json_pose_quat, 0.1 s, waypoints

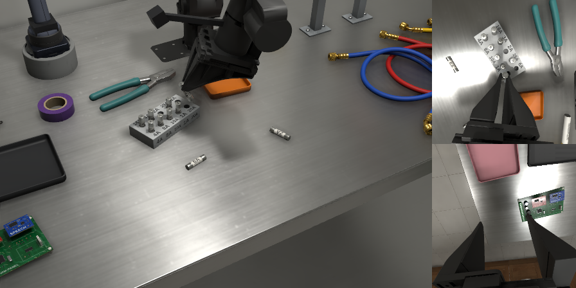R 397 -296 119, -4 1 -100, -6 100 2, 75. L 286 160 81, -14 -31 -94, -93 38 1, 9. Camera 966 -165 610, -65 37 -66, 48 88 1
{"right": {"position": [0.397, -0.296, 0.119], "rotation": [0.019, 0.032, -0.999, -0.008], "gripper": 0.075}, "left": {"position": [0.286, 0.160, 0.081], "rotation": [0.148, 0.550, -0.817, 0.093], "gripper": 0.009}}

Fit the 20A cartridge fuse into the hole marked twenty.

{"left": {"position": [0.276, 0.161, 0.082], "rotation": [0.187, 0.543, -0.810, 0.120], "gripper": 0.000}}
